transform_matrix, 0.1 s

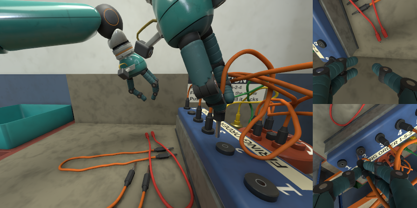R 345 -108 1045, 5 -51 -86, 81 -48 34, 2, tips 0 -13 144, 12 5 146, -12 7 147. L 585 -6 1011, 27 -43 -86, 39 87 -31, 24, tips 0 21 146, 12 -20 146, -12 -20 147. Base. Head -4 13. Camera 201 -7 1072, 97 -7 -23, -7 -100 0
right matrix: 0.588 0.808 0.048 0.345 0.708 -0.484 -0.514 -0.108 -0.392 0.336 -0.856 1.045; gripper: 0.002; thumb: 0.000 -0.013 0.144; index: 0.012 0.005 0.146; middle: -0.012 0.007 0.147
left matrix: -0.880 0.388 0.273 0.585 0.252 0.869 -0.425 -0.006 -0.402 -0.306 -0.863 1.011; gripper: 0.024; thumb: 0.000 0.021 0.146; index: 0.012 -0.020 0.146; middle: -0.012 -0.020 0.147
base: 0.000 0.000 0.000
head: -0.075 0.234

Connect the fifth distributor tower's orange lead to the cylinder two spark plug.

right matrix: 0.586 0.810 0.040 0.348 0.706 -0.485 -0.516 -0.126 -0.399 0.331 -0.855 1.038; gripper: 0.000; thumb: 0.000 0.008 0.134; index: 0.012 -0.007 0.140; middle: -0.012 -0.018 0.133
left matrix: -0.974 0.095 0.205 0.602 0.038 0.963 -0.267 -0.009 -0.222 -0.252 -0.942 0.989; thumb: 0.000 0.022 0.146
